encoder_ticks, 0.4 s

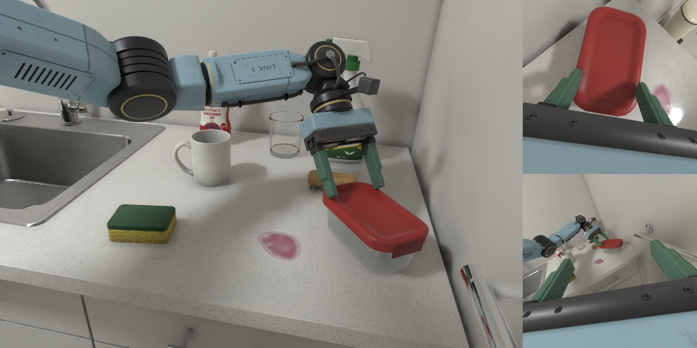R joints 24 40 -25 140 -110 42 1, 367 -45 309, 39 92 -7, 91 -40 -11, 110. L joints 41 51 -7 45 -98 91 -84, 499 543 83, 37 -54 -76, -83 -56 0, 77. Torso joints 385. Camera 465 -27 375, -18 88 -45, 98 21 2
2325,2504,1763,3636,795,2525,2060,110,2514,2633,1972,2557,938,3080,1091,77,385

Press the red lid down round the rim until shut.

2328,2502,1762,3635,794,2527,2062,110,2401,2692,2057,2790,983,3127,1251,105,384
